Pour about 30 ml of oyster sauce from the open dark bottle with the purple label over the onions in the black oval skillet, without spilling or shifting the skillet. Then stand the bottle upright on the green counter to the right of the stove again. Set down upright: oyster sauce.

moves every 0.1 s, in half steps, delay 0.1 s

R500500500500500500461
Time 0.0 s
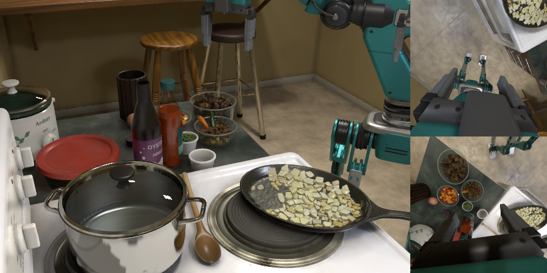C528 R513576503500600500591500460094e527531575 L613575469500600500408500540094e681537445

R498500499499504502500
R494500495496510503500
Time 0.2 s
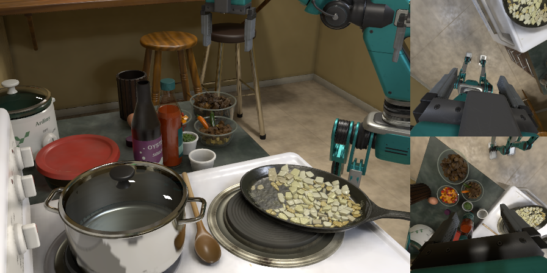C528 R513576503500600500591500459094e527531575 L613575469500600500408500540094e681536445

R487500489492522507500
R479502483489534510500
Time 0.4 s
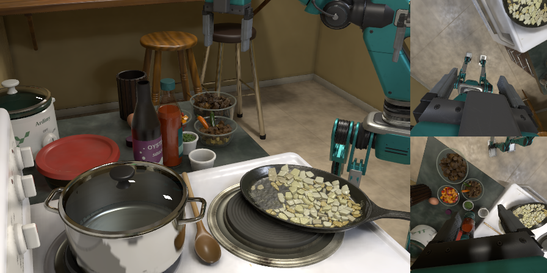C528 R512576503498600498589501454079e527531575 L613575469500600500408500540094e681536445

R471502477481550513500
R463500471473564514500
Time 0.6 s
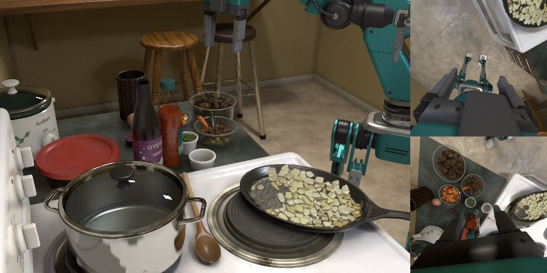C528 R510577501493600494581502441061e527531576 L613575469500600500408500540094e681536445

R462500468470570512500
R462500468467570509500
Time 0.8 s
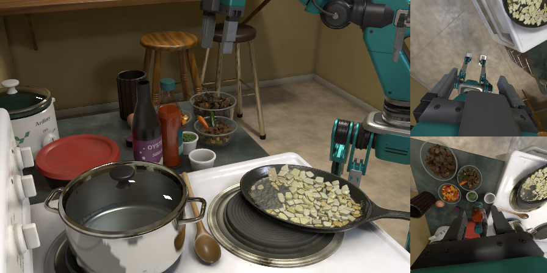C528 R505576497485598486563498423055e527531577 L613575469500600500408500540094e681537445

R462500468465570503500
R461500470463570498500
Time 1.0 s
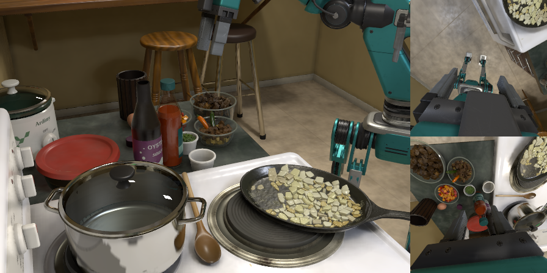C528 R501577494478595478541489409055e527531578 L613575469500600500408500540094e681537445

R462500473462570495500
R464500474461568493500
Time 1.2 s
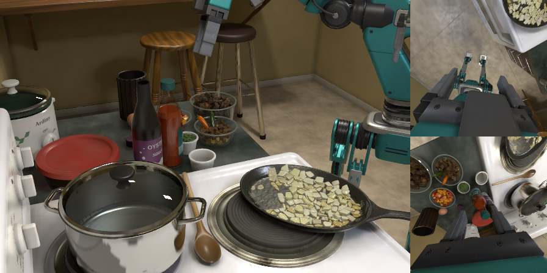C528 R497577491472592472515476404055e527531578 L613575469500600500408500540094e681537445

R466500473461566488500
R468500474461564484500
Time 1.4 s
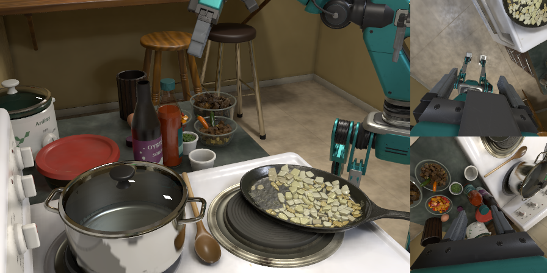C528 R493577488467588467490462408055e527532578 L613575469500600500408500540094e681537445

R469500476460562481500e494510495
R468500478461562479500e494512495
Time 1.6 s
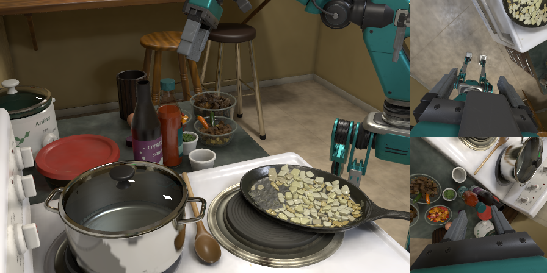C528 R489577485464585462466450420055e527532577 L613575469500600500408500540094e681537445

R470500479461562475500
R471500477460560472500
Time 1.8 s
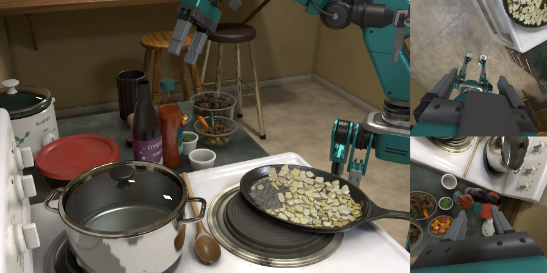C528 R486577483462583458445444438055e526533577 L613575469500600500408500540094e681537445

R473500478461558470500
R474500481462558468500
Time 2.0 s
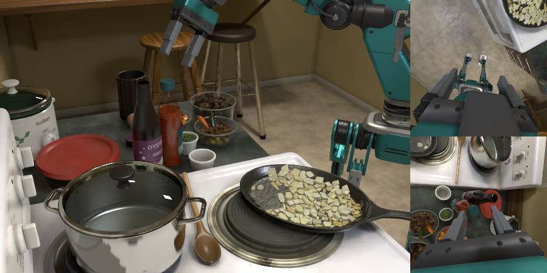C528 R483577480461580455427443461055e526534576 L613575469500600500408500540094e681537445

R476500482464558465500
R476500482463556462500
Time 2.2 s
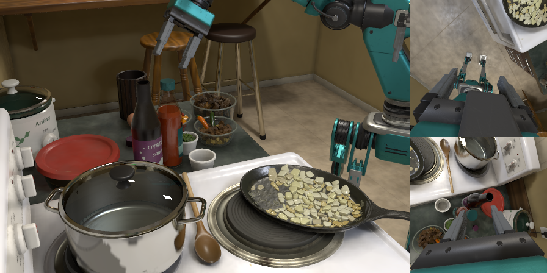C528 R480577478461578452415449487055e525534575 L613574469500600500408500540094e681537445

R475502483464556460500
R476502484466556459500
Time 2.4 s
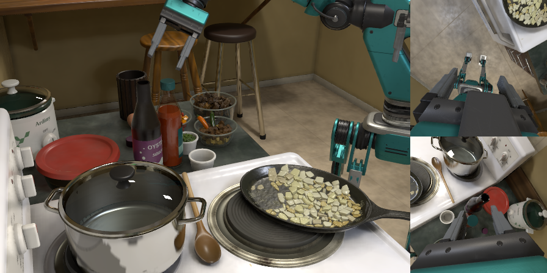C528 R477577476462577449408462512055e525534573 L613575469500600500408500540094e681537445

R480500486470548461500
R485500489476538466500
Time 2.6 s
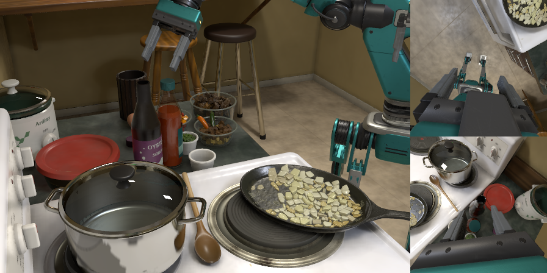C528 R475577474463577448409480535055e525534571 L613575469500600500408500540094e681537445

R490502493483528474500
R494500495490518484500
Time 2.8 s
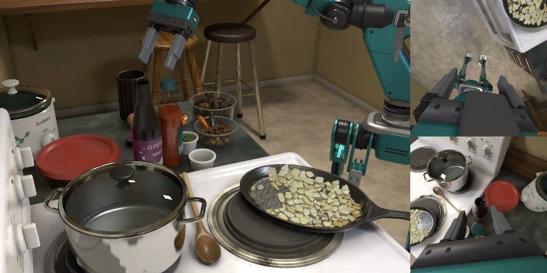C528 R473577473465577446412494548055e524534570 L613575469500600500408500540094e681537445

R496500498495510493500
hold
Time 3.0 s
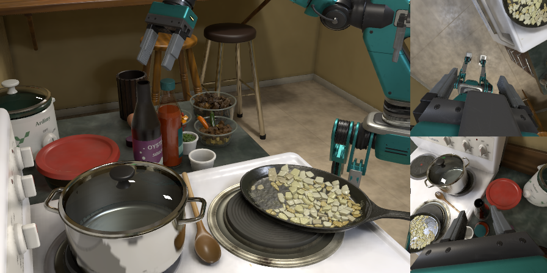C528 R472577473466576445415500553055e524534569 L613575469500600500408500540094e681537445

R500500500
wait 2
R499506497
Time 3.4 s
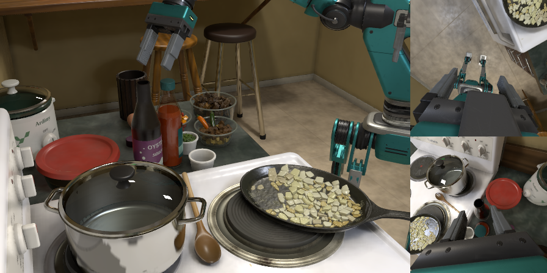C528 R472577473465576446416500554055e524534569 L613575469500600500408500540094e681537445

R496514494
R490528489
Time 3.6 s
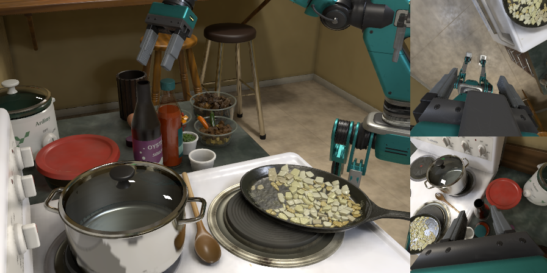C528 R472578473465576446416500554055e524534569 L613575469500600500408500540094e681537445

R484540481
R482548478
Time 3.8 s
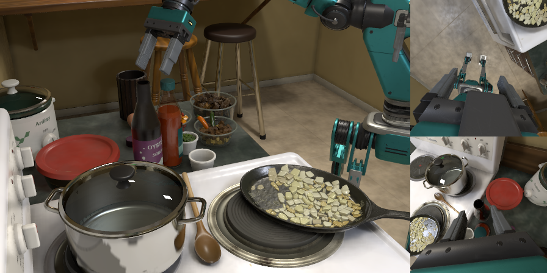C528 R471580472465576446416500554055e524534567 L613575469500600500408500540094e681537445

R481550475
R483542476
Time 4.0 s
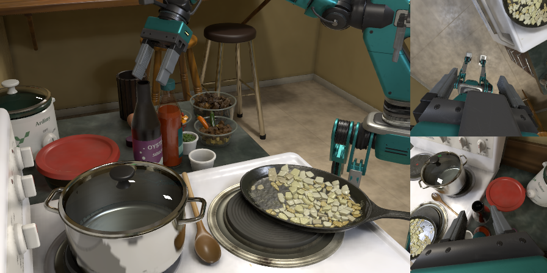C528 R469586469466577446416500554055e523535563 L613575469500600500408500540094e681537445

R487532481500500500460
R494520486500500500460
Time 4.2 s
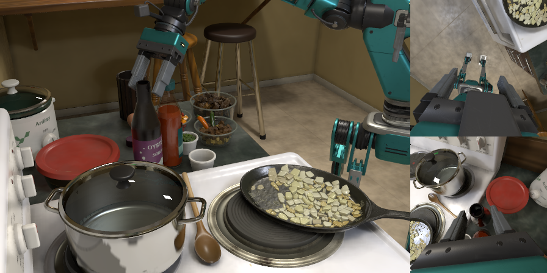C528 R467591466466577446416500554055e522537559 L613575469500600500408500540094e681537445

R495512491500500500460
R495506496500500500460
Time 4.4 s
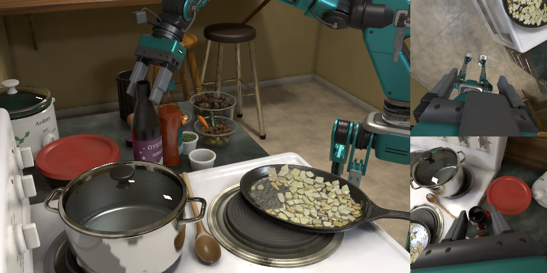C528 R466593465466577446416500554047e522538557 L613575469500600500408500540094e681537445

R498502499500500500462
hold
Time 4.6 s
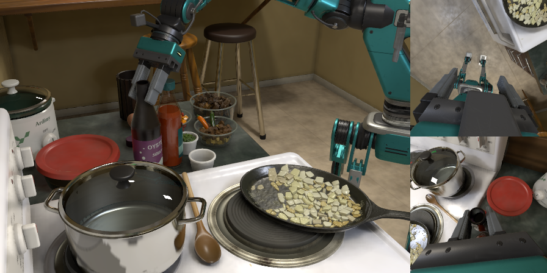C528 R466594464466577446416500554035e522538556 L613574469500600500408500540094e681537445

hold
hold
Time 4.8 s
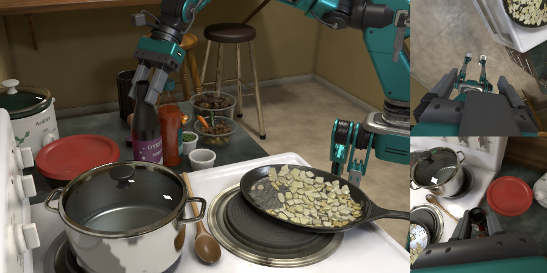C528 R466594464466577446416500554034e522538556 L613575469500600500408500540094e681537445

hold
R498492499
R499482497
R503464493
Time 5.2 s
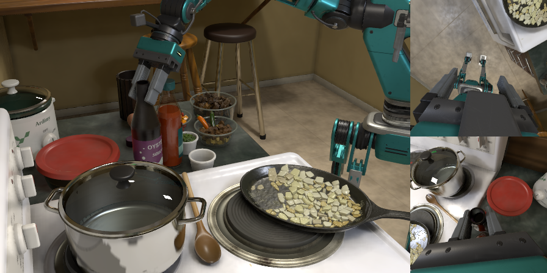C528 R466594464466577446416500554034e522538556 L613575469500600500408500540094e681537445

R512446488497498501500
R530440483497494501500
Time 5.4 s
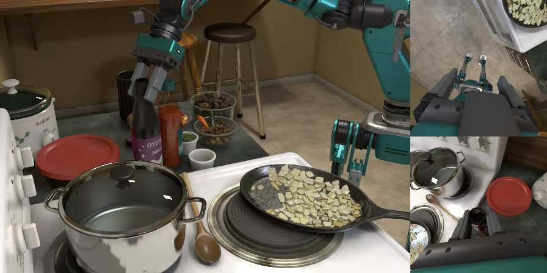C528 R466591464466577446416500554034e522537556 L613575469500600500408500540094e681537445

R549448477499492502500
R569460477499486502500e507480512
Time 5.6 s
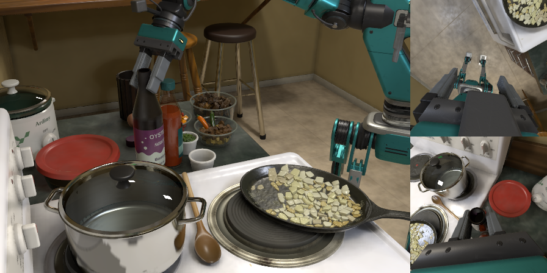C528 R469585462467577445414500552034e523534556 L613575469500600500408500540094e681537445

R583472489499482502500e502490528
R588480511498476499500e501498549
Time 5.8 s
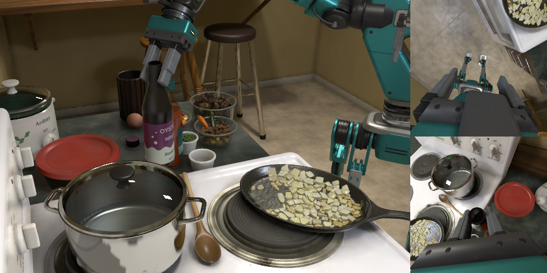C528 R476581459469577444412499548034e524532556 L613575469500600500408500540094e680536445

R589486532498470499500e497514567
R589492551500468500500
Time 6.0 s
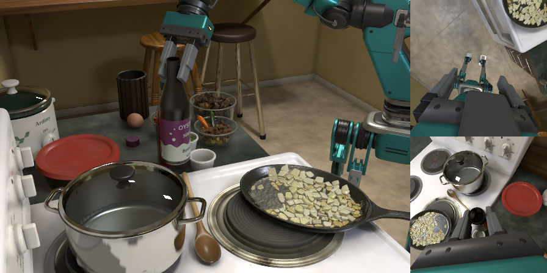C528 R486579460474577441408500540034e525531561 L613575469500600500408500540094e681537445

R588498562500466500500
R588500567498464499500
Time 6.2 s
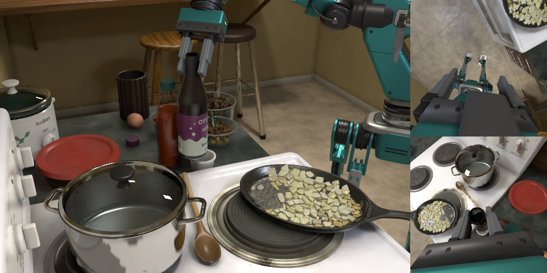C528 R495578465481577439404499529034e524534570 L613575469500600500408500540094e681537445

R585502563499466497500
R574512553499470497500
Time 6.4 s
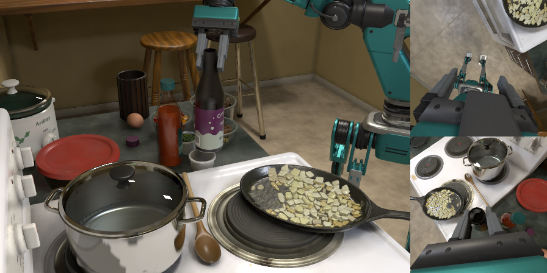C528 R505578472489577437401499516034e523542579 L613575469500600500408500540094e681537445

R558524541498476499500
R539536525498484499500
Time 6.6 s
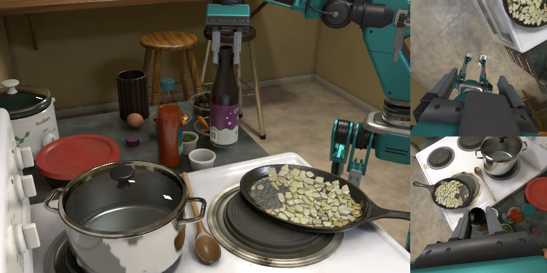C528 R513579478497577436400500505034e522554585 L613574469500600500408500540094e681537445

R521540512e502590496
R508532506500496500500e504548500
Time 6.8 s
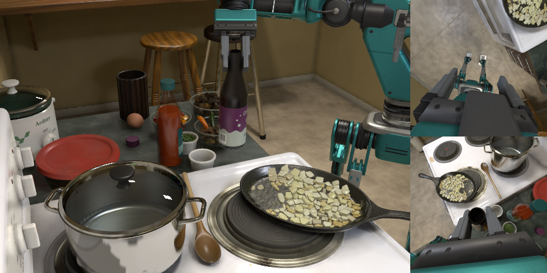C528 R517583481500577436400500499034e521568585 L613575469500600500408500540094e681537445

R503522504e504528502
Re501514498
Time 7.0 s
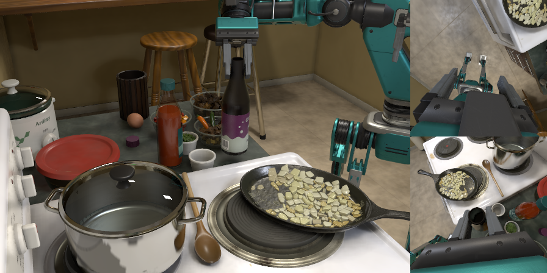C528 R518587482501577436400499497034e522574585 L613574469500600500408500540094e681536445

hold
hold
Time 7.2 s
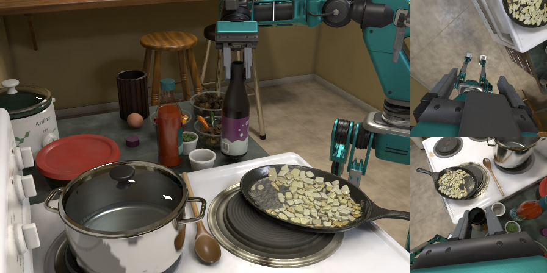C528 R518589482502577436400500497034e522576585 L613575469500600500408500540094e681537445

hold
R500504500
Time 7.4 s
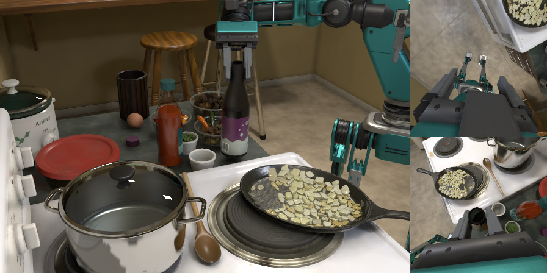C528 R518589482502577436400500497034e522576585 L613575469500600500408500540094e681537445

R500508500
R502514501
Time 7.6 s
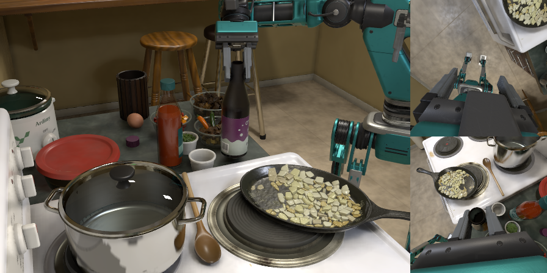C528 R518589482502577436400500497034e522576585 L613575469500600500408500540094e681537445

R501514503
R501514503
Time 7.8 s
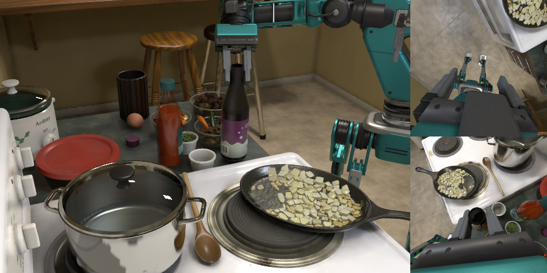C528 R518591482501577436400499497034e522578585 L613575469500600500408500540094e681537445

R500510500
hold
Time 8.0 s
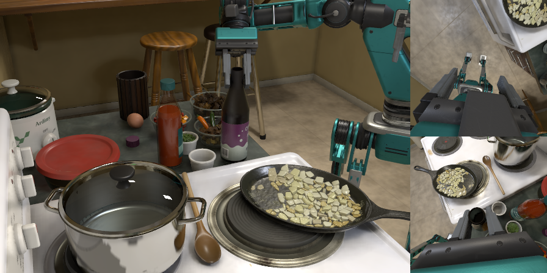C528 R518593482502577436400499497034e523580585 L613575469500600500408500540094e681537445

hold
R502500501500500500540
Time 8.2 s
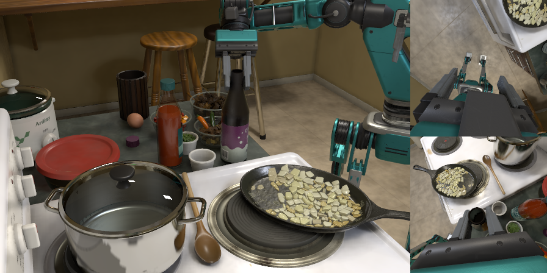C528 R518594482502577436400499497034e523580585 L613575469500600500408500540094e681537445

R502500501500500500540
R500500500501500498540
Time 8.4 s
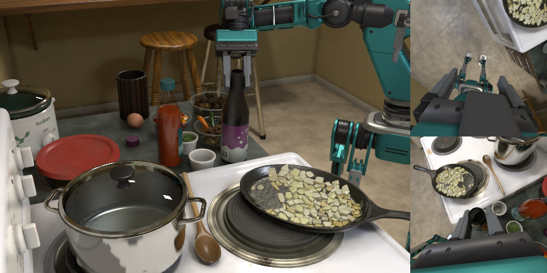C528 R518594482502577436400499497034e523580585 L613575469500600500408500540094e681537445

R500500500501500498540
R500502500500500500538
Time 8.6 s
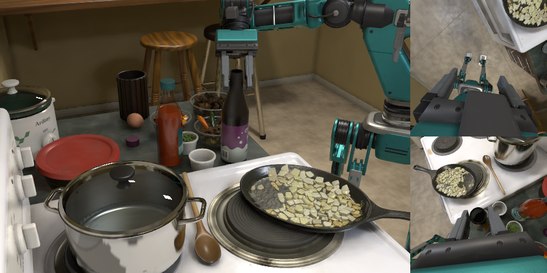C528 R518594482502577436400500497046e523580585 L613575469500600500408500540094e681537445

hold
hold
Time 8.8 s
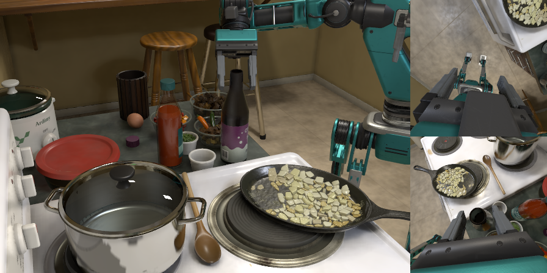C528 R518594482502577436400500497064e523580585 L613575469500600500408500540094e681537445

hold
hold
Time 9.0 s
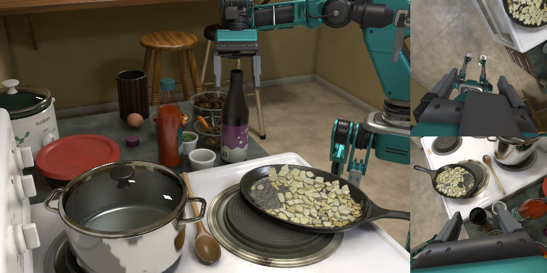C528 R518594482502577436400500497082e523580585 L613575469500600500408500540094e681537445

hold
hold
R500508500496500500500
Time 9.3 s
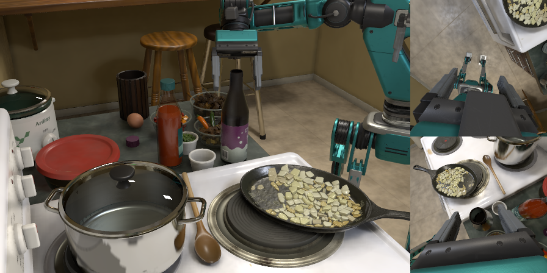C528 R518594482502577436400500497084e523580585 L613575469500600500408500540094e681537445

R501518498492500498500
R499532497485500499500
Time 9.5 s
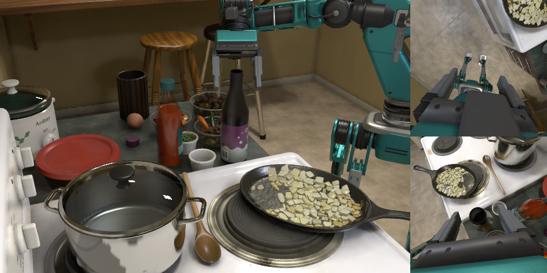C528 R519595482502576435400500497084e523582585 L613575469500600500408500540094e681537445

R500546496480500499500
R502560496476500500500
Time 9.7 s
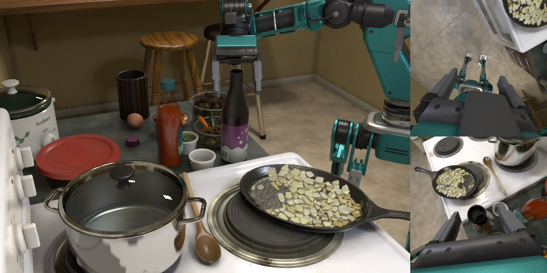C528 R518598481502572431400500497084e526590585 L613575469500600500408500540094e681537445

R499566497471500500500
R500568496473500500500
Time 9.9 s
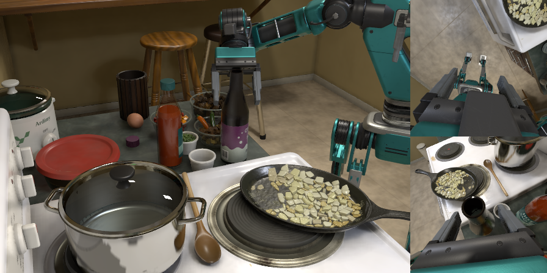C528 R519604481503566425400500497084e531600587 L613575469500600500408500540094e681537445

R499564493478502500500
R501556489483502498500
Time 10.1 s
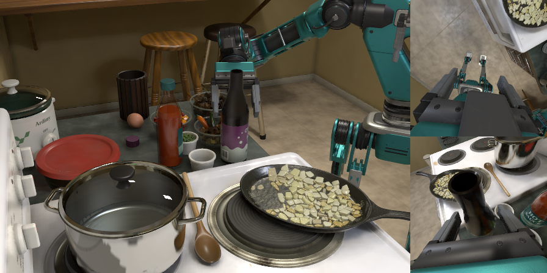C528 R518612480503557418400500497084e539609590 L613574469500600500408500540094e681537445

R501544489489500499500
R502532492
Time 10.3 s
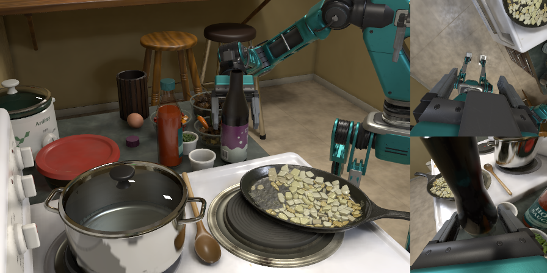C528 R519618479502551414400500498084e544615590 L613575469500600500408500540094e681537445

R501518494
R500508496
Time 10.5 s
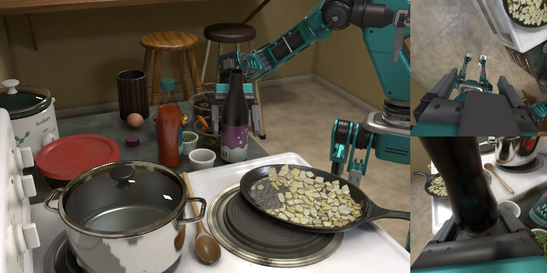C528 R519622478502550413400500497084e546617590 L613575469500600500408500540094e681537445

hold
hold
